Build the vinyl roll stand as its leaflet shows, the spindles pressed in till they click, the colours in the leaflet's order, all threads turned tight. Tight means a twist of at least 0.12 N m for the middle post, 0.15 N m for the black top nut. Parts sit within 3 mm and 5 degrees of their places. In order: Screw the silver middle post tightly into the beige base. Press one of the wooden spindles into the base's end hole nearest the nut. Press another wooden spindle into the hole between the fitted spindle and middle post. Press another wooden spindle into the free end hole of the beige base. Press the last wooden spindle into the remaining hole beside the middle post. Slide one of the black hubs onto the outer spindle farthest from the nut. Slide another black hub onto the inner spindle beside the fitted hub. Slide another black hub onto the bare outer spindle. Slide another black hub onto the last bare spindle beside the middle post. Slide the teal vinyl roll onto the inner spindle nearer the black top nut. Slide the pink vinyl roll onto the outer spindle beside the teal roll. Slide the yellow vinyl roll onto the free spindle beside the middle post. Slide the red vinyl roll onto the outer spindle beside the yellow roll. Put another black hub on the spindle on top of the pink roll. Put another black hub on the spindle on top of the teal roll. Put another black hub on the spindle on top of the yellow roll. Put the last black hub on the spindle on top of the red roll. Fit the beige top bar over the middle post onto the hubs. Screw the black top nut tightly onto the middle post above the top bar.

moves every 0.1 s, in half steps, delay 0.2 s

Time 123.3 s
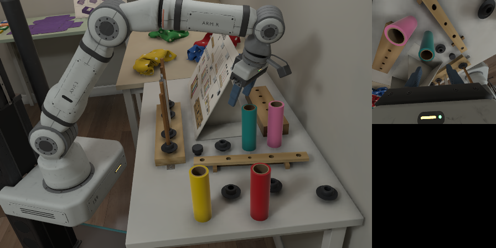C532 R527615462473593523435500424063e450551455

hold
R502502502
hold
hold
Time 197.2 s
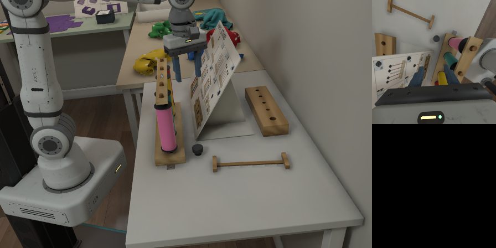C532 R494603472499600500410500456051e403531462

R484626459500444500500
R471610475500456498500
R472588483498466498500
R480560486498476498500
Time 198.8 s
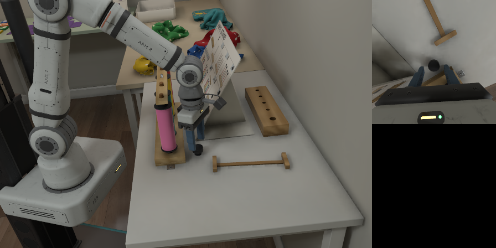C532 R494649457500600500454500411051e418534459

hold
hold
hold
R500500500
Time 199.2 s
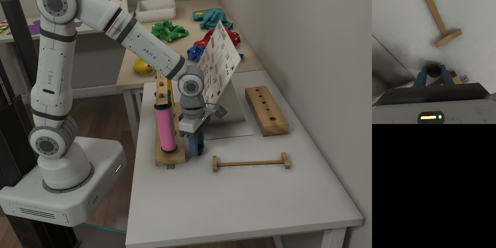C532 R494654457500600500454500411033e422536459

R500494500
R500468504500498500493
R501434510500496500504
R501400532500488500500
R501378552500478500500
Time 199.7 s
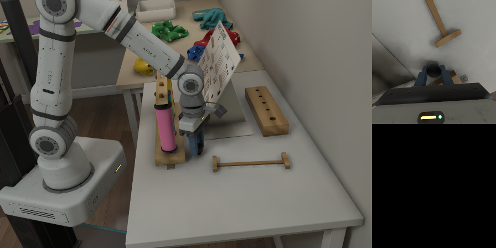C532 R494652457500600500455500411033e421535459

R501366566500472500500
R497364571500472500500
R487366572500470502500
R471370571500468502500
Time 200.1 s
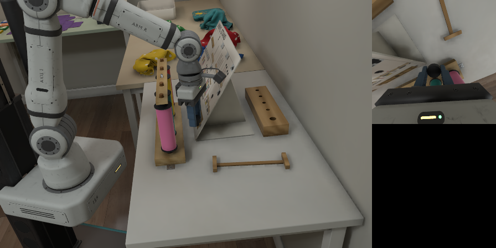C532 R494629466500600500467500406032e409532461

R444382568502466500500
R424398562502468500500
R414426549500474502500
R421456536500480502500
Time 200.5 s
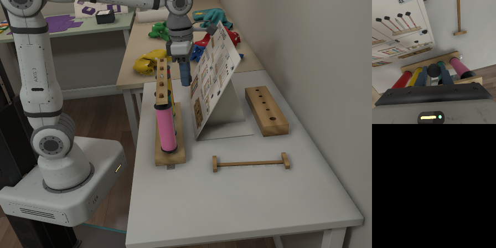C532 R488603480500600500488500401032e398530462

R444492522500486502500
R467518511
R488526503500496502500
R496520500
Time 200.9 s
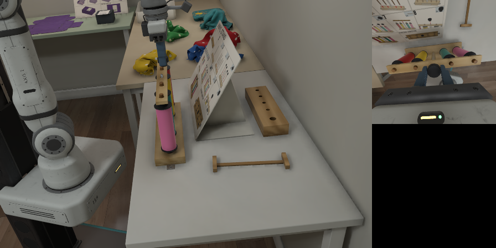C532 R473593488500600500503500400032e384530459

hold
hold
hold
hold
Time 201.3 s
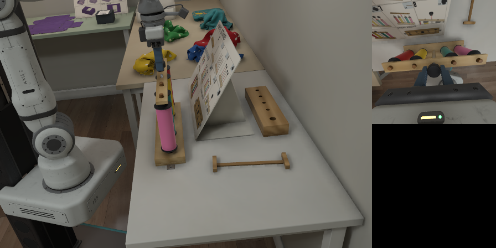C532 R471597488500600500505500400032e384530459

R502504500
R502510500502500500500
R500514500
R500512500
R500510500
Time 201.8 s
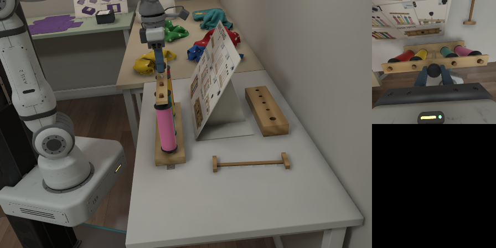C532 R472598488500600500505500400032e384530459

R500512500
R500512500
R500500500
hold
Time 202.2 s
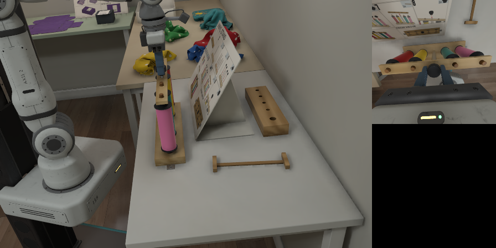C532 R471600488500600501505501400032e384530459

hold
hold
hold
hold
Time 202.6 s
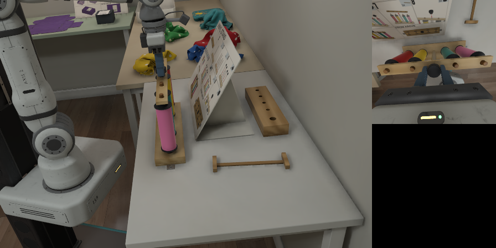C532 R471601488499600501505501400032e384530459

R500490500
R500482500
R500484500
hold
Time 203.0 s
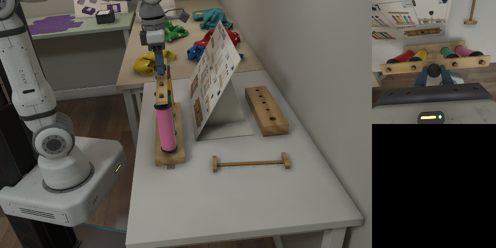C532 R472599488500600501505501400032e384530459

hold
hold
R498502500
R498506500
R498510500
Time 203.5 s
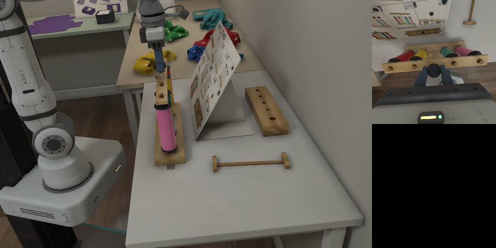C532 R472598488500600501505501400032e384530459

R500512500
R500512500
R500512500
R500512500
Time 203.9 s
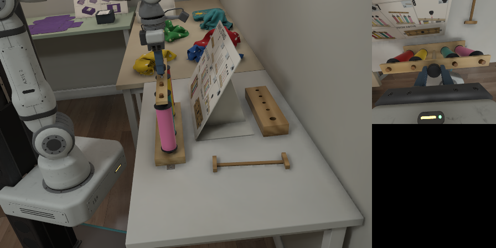C532 R471600488500600501505501400032e384530459

R500512500
R500500500
hold
hold
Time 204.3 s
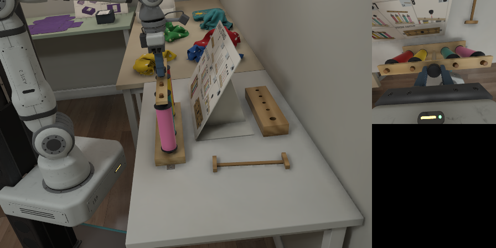C532 R471601488500600501505501400032e384530459

hold
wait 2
R498500500500546500500
R500500500500592500500
R500500500500616500500
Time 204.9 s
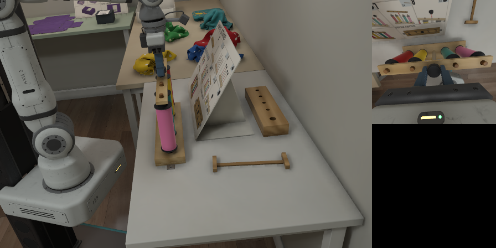C532 R471601488500600501503501400032e384530459

R500500500500616502500
R500500500500618502500
R500500500500618500500
R500500500500618500500
